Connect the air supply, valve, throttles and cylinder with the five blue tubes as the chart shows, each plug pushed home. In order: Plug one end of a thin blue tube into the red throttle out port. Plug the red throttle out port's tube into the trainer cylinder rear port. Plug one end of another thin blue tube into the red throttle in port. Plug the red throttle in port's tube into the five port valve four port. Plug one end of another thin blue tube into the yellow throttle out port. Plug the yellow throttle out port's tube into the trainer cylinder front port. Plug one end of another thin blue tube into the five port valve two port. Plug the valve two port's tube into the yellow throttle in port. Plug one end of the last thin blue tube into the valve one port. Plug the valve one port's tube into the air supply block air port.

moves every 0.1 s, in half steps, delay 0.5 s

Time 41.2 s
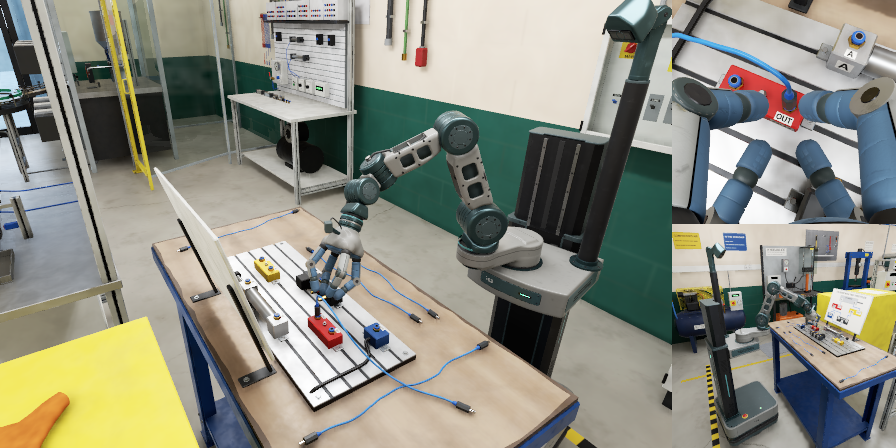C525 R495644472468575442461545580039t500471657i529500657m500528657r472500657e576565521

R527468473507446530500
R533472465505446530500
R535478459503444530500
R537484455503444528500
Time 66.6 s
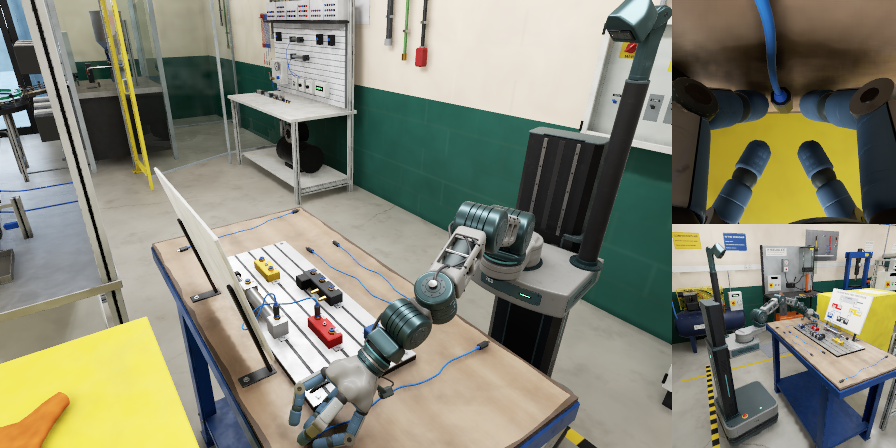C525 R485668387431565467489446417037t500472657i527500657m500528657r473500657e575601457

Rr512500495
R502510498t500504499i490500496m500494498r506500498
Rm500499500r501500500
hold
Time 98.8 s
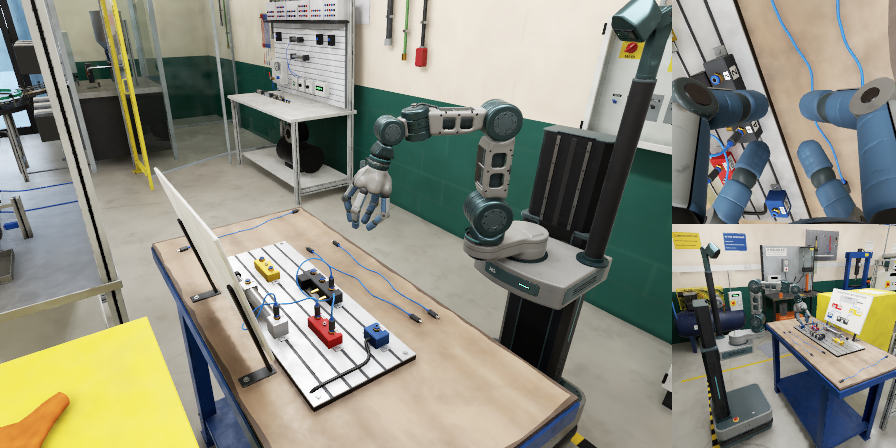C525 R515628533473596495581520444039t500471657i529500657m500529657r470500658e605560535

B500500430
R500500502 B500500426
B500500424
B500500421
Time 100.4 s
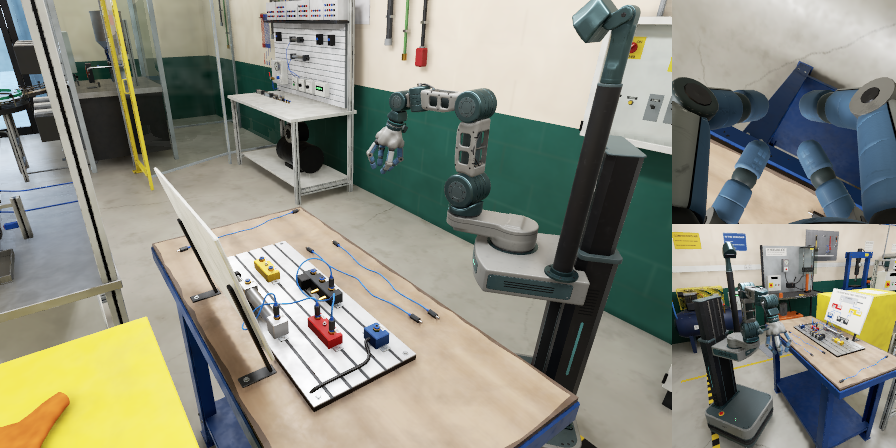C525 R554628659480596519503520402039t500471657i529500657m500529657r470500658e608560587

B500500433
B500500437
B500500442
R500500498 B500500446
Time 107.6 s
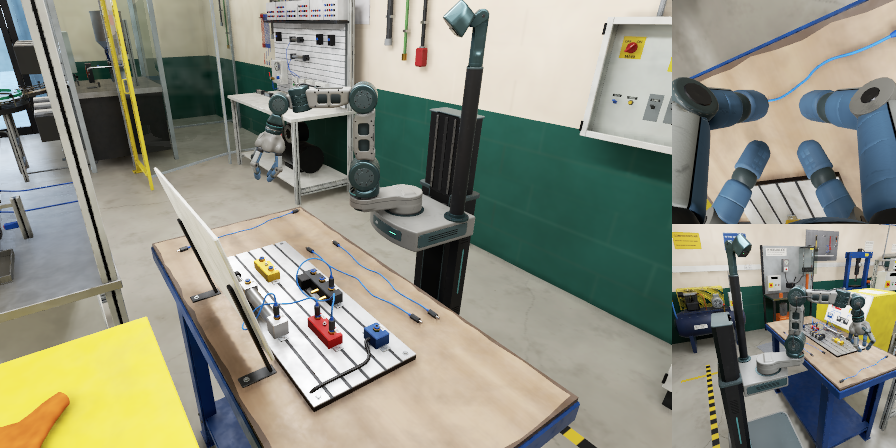C525 R434628624473596496578520441039t500471657i529500657m500529657r470500658e524560623

R492500492494512502500 B500500500
R482502482488524504500
R473504471484534504500
R465504465478542503500
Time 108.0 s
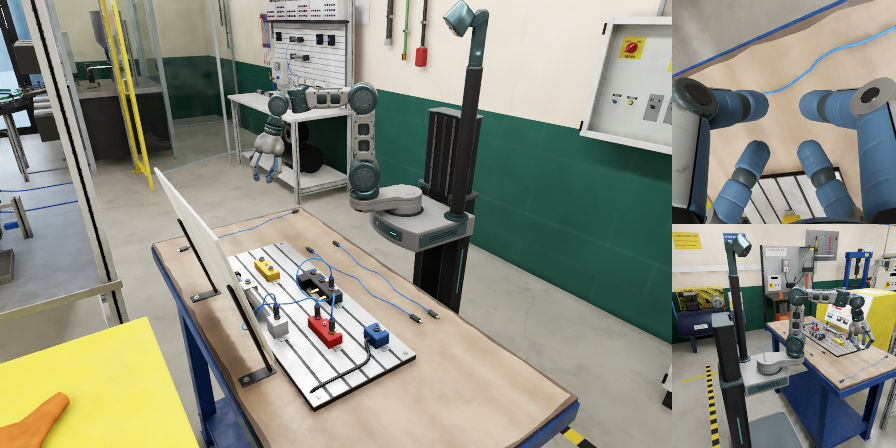C525 R434628622473596496579520441039t500471657i529500657m500529657r470500658e524560622

R459506461474550505500
R457508459470552505500
R457508457466552503500
R455510459464552501500
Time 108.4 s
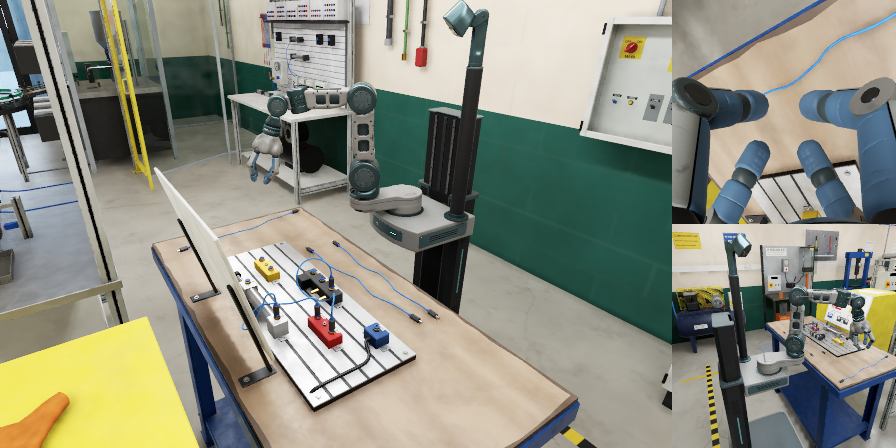C525 R431629619470595493568516429039t500471657i529500657m500529657r470500658e522560622

R455512461464552501500
R455512461462552499500
R455510463460550497500
R453512467460550497500
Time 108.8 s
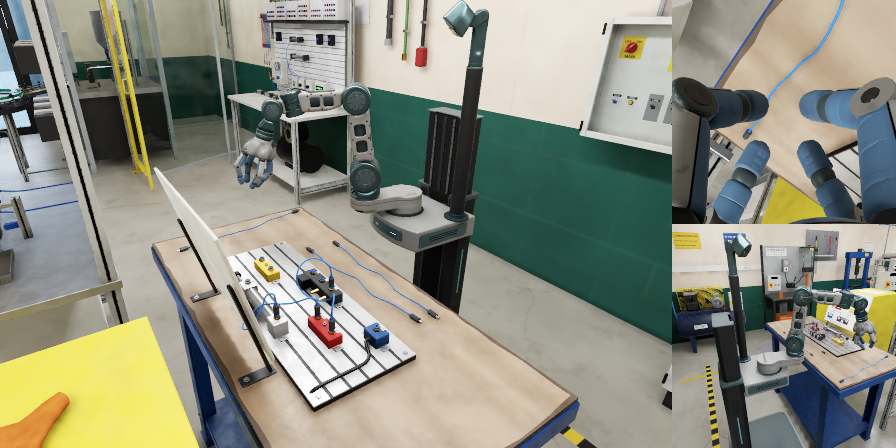C525 R422630610464592485536499407039t500471657i529500657m500529657r470500658e516561621

R453516469460548495500
R455518469458546493500
R457518473458546491500
R457520475458546489500
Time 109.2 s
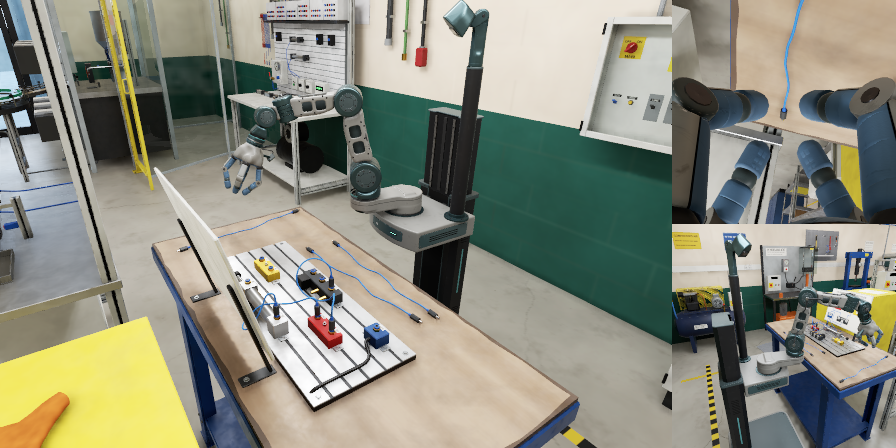C525 R410633600457587474494469405039t500471657i529500657m500529657r470500658e509563621

R459524477458546487500
R461528479456544487500
R462528481456544485500
R462530485456544483500
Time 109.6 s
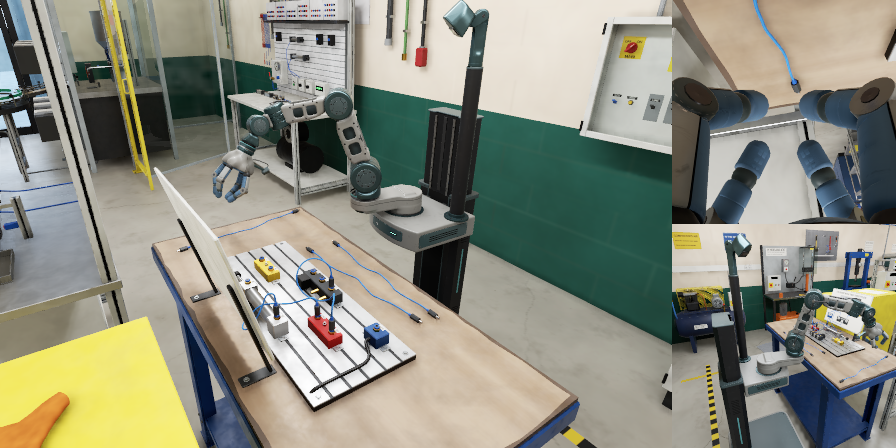C525 R401636593452580465461445426039t500471657i529500657m500529657r470500658e501565621

R464536485456542483500
R464538489456540483500
R468536491460538481500
R472534491464534483500
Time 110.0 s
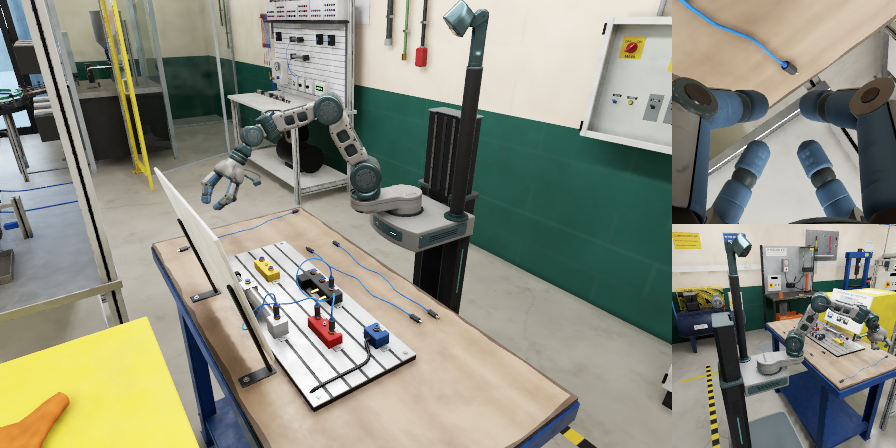C525 R392642588448574457435433463039t500471657i529500657m500529657r470500658e493570621

R480530491470528485500
R486524496476520489500
R492514498486512494500
hold
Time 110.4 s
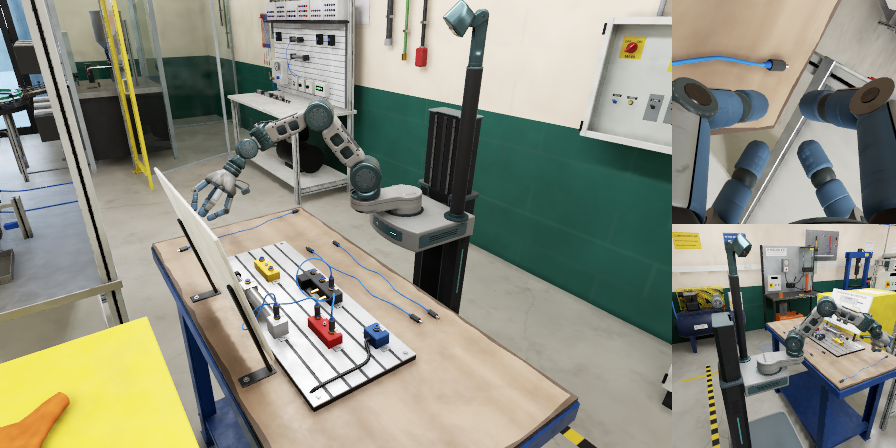C525 R385649586445568452422437500039t500471657i529500657m500529657r470500658e485575623

R500500500
hold
hold
hold
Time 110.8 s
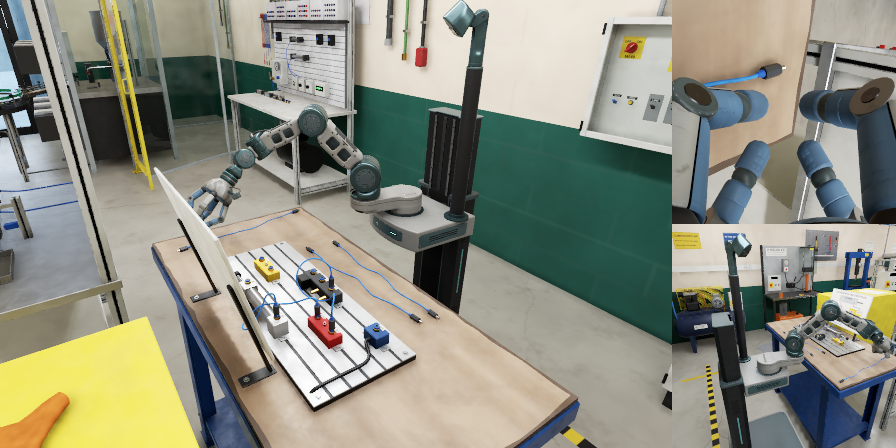C525 R382654584443564450419446524039t500471657i529500657m500529657r470500658e481579623

R488508482
R475518463
R467530449
R465534451500502502500
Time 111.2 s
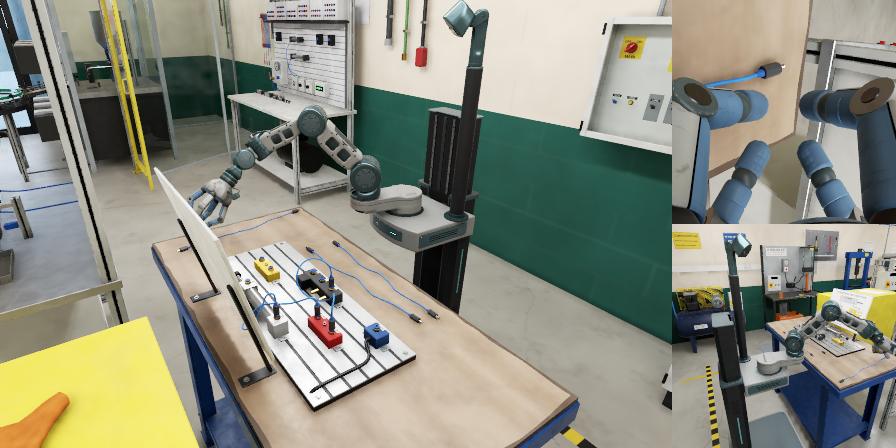C525 R382654584443564450419446523039t500471657i529500657m500529657r470500658e480579623

R469536455
R475538463
R483534476
R490530486r501500500
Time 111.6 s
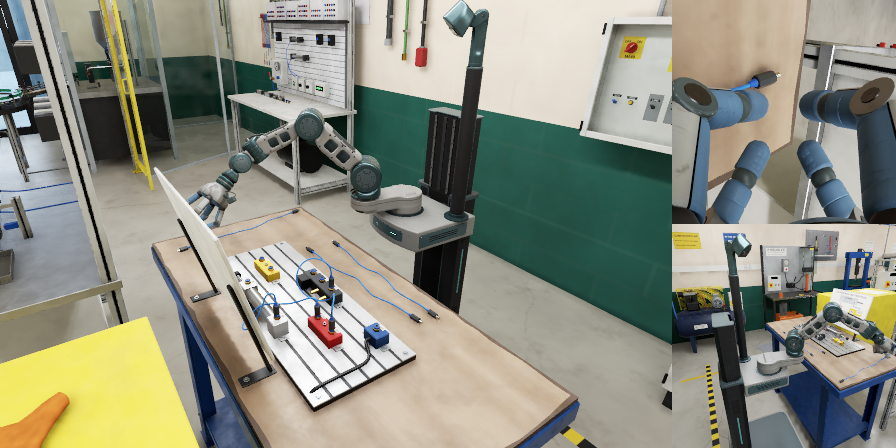C525 R377658578443565450419446523039t500471657i529500657m500529657r470500658e476584620

R496522494t500503499i495500498m500495498r506500498
R500516500t500504500i496500500m500496500r505500500
R502512502
R502512504t500501500i498500499m500497499r503500499
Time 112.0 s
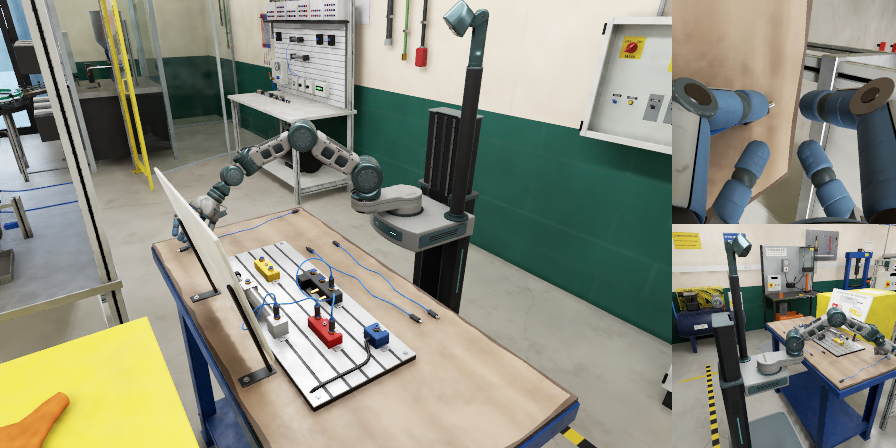C525 R371666570442564450419446524039t500471657i529500657m500529657r470500658e471592615

R502514502t500505498i491500496m500490496r509500496
R502516504t500508497i485500494m500484493r514500494
R502514504
hold
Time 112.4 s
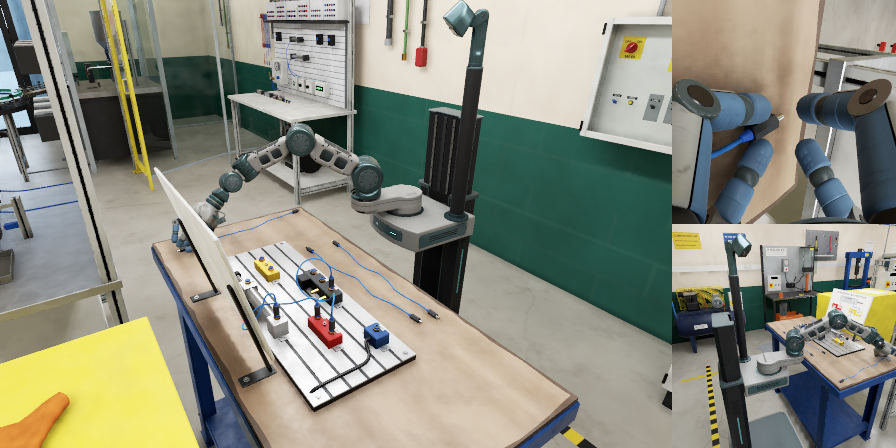C525 R371669569442564450420445524030t500476656i525500657m500525657r476500657e470594615

Rm500497499
hold
hold
hold
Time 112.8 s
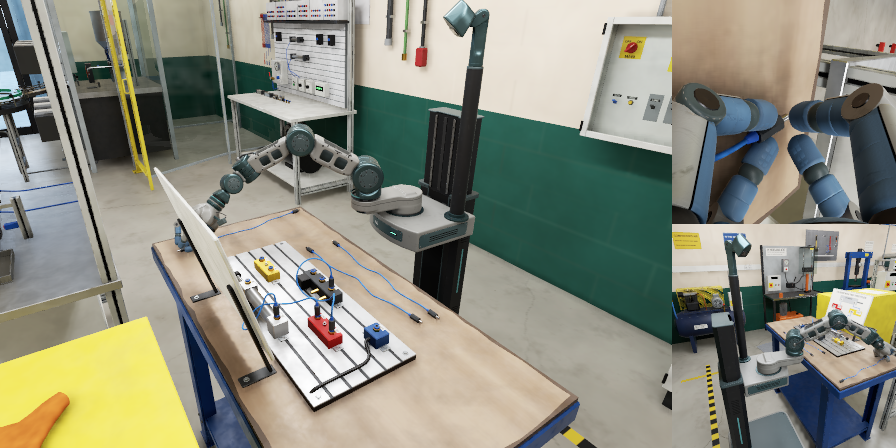C525 R372670569442564450420445524012t500480655i513500652m500511651r481500655e470594615

R500504502
R502498502
R508484500
R516468494502502502500t500503499i501500501m500501501r508500497
R528444487t500501500i505500503m500506503r502500499
R545430477502502502500t500499500i507500503m500507503r501500500
R565422470502502500500t500501499i505500501m500505502
R585424460502502498500t500502499i501500500m500501500r504500498
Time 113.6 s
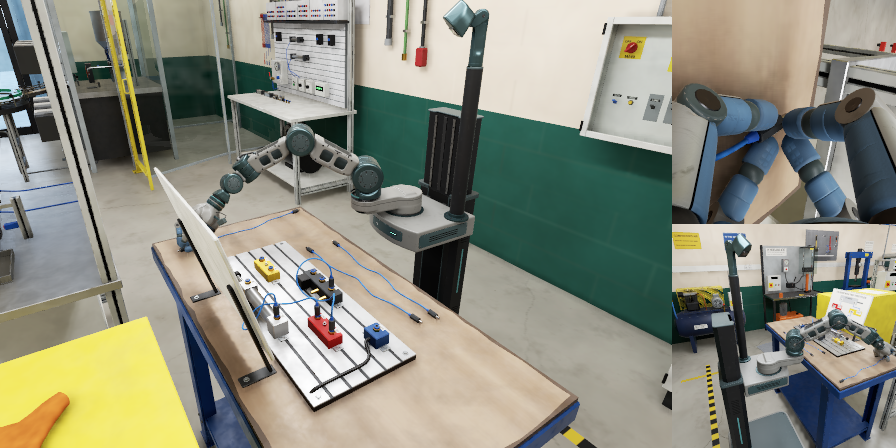C525 R372670569442564450419446524012t500480655i512500652m500511651r481500655e471592615

R603440453502500494500t500504498i497500498m500497498r506500497
R613458447504496492500t500505498i495500498m500496498r507500496
R617476447504494490500t500506498i494500498m500495498r508500497
R619488445504492490500t500506497i495500498m500495498r509499496
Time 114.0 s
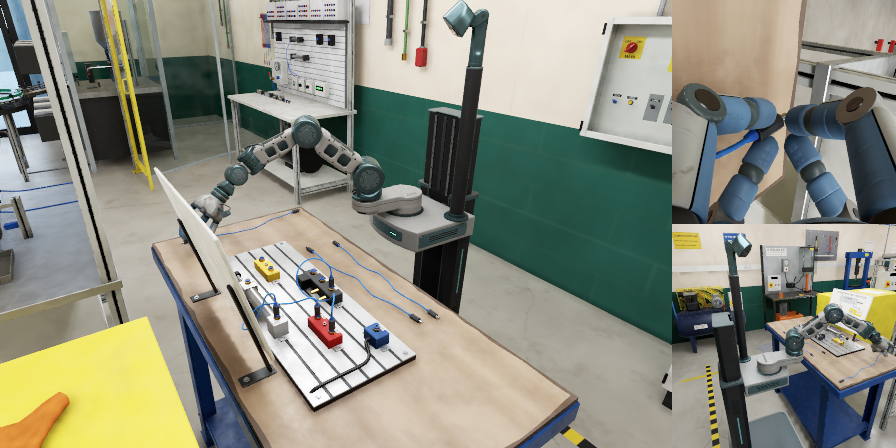C525 R379657566440564452421444525019t500478656i517500654m500516654r480500656e482580611

R617500445502494492500t500506497r509499496
R613506447502494494500t500508497i497500499m500496499r510499496
R601514453t500506498i499500500m500499500r508499497
R585520462502498496500i498500499m500498499r509499496
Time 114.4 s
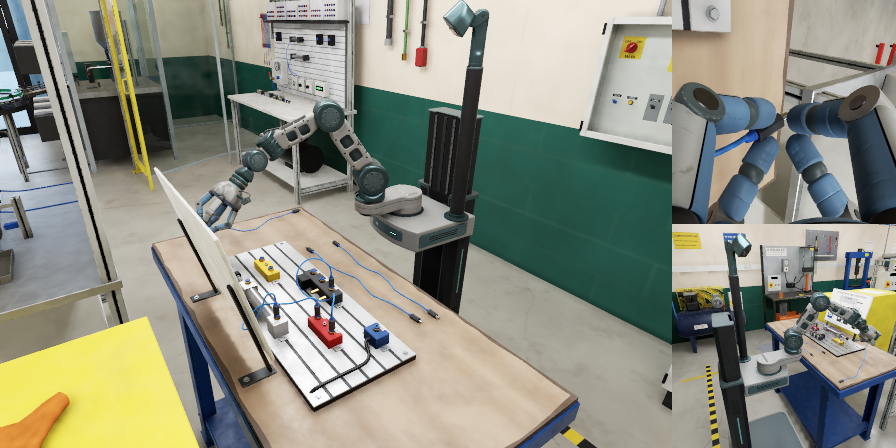C525 R402646556443566452419446523017t500479655i515500653m500514653r481500655e501568605

R561524472502500498500i499500500m500499500r508499497
R541524481502502500500t500503499i504500502m500504502r503499499
R522516491t500502500i506500503m500505503r501499500
R508506496502500500500i505500502r502499499
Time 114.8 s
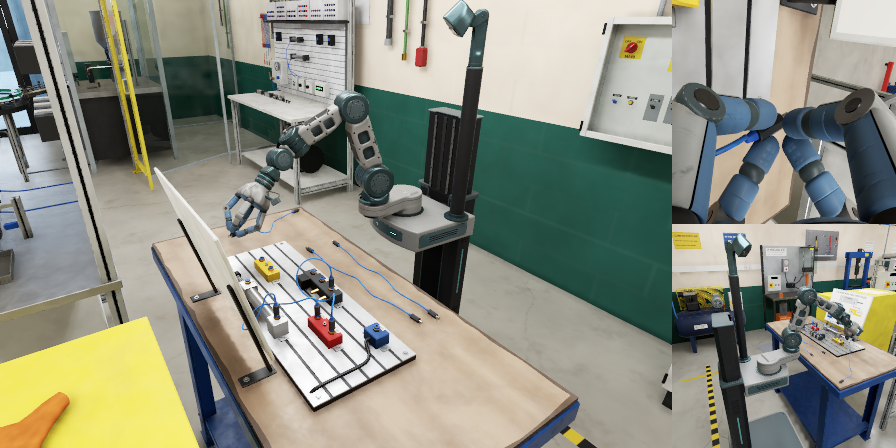C525 R429646544448570451415450518013t500479655i512500652m500511652r481500655e518563601

R500500500m500503501r502499499
Rt500504498i499500500m500500501r504499498
Ri499500500m500499500r504498499
Rr504498499
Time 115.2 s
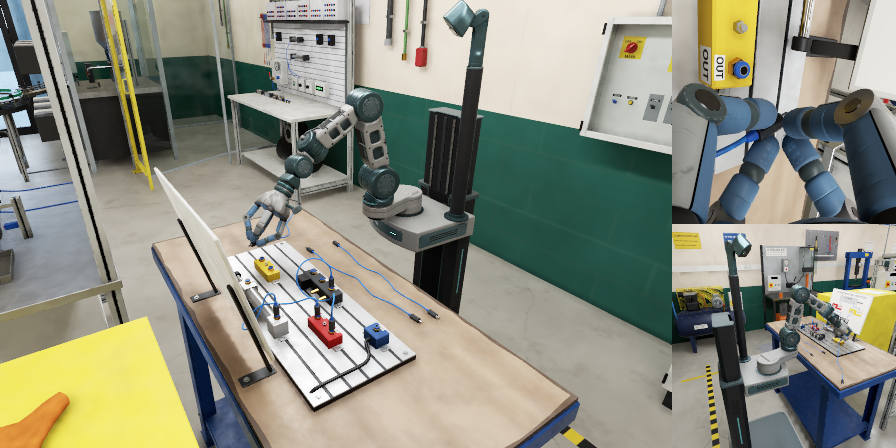C525 R439651540448571452415450518015t500479656i513500653m500513653r481500656e524562598

Rt500503499r504498498
R502502492r505498498
R509506476r505498498
R513510464r505498498
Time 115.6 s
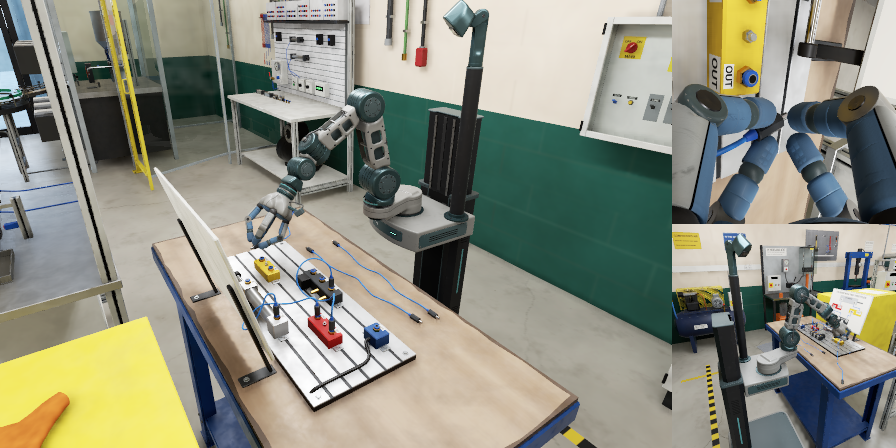C525 R439651540448571452415450517018t500479656i516500654m500516655r480500656e524562598

R515514464498502500500r505498498
R511514472r505498498
R506510486500500500500r504498498
Rr504498498
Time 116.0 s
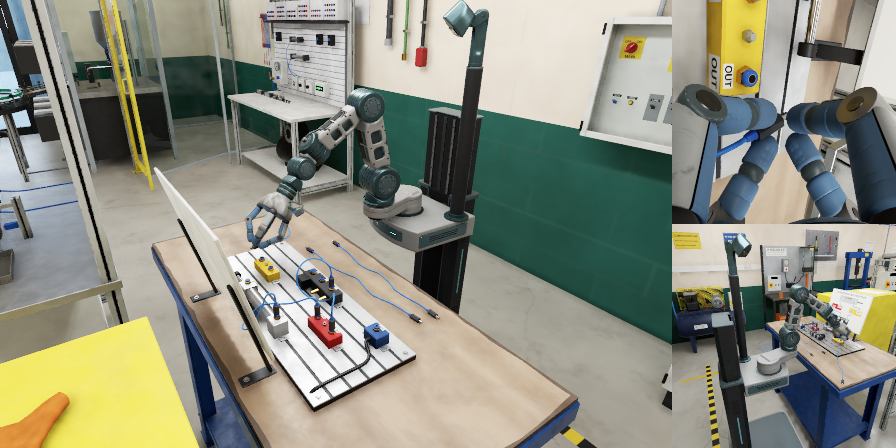C525 R439651538448571452415450517017t500479656i516500654m500515655r480500656e524562597

Rr504498498
Rr504498499
Rt500502499i501500500m500502500r502498499
R502502504t500501500i502500501m500503501r501498500
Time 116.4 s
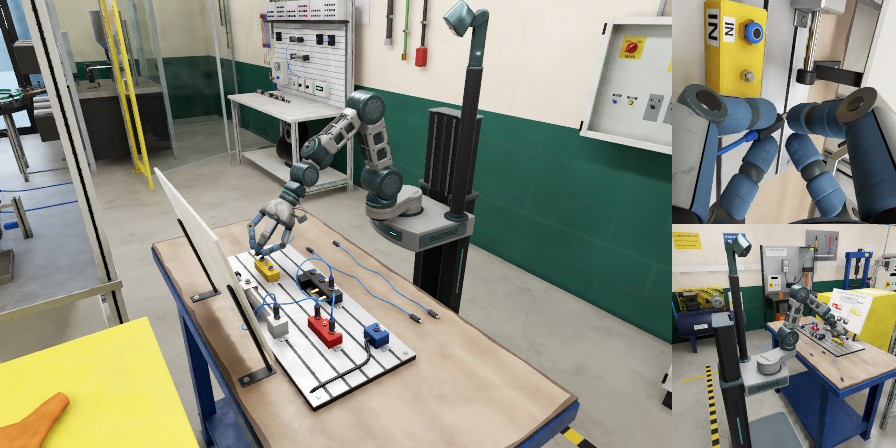C525 R442654532448571452415450518017t500479656i516500654m500515655r480500656e523563593

R502506504498500502500r502499499
R502508504496500504500r502499499
R502512502494500506500t500502499r502498499
R502512502494500508500r502498499
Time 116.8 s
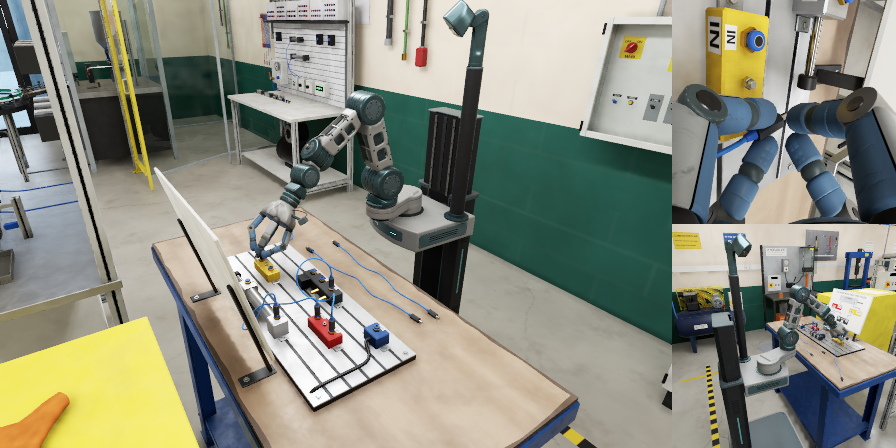C525 R442654532448571452415450518017t500479656i516500654m500515655r480500657e523563593

R502514502494500508500r502498500
R502516502492500508500t500501500r501499500
R502516502494500506500i501500501r501499500
Rr502499499
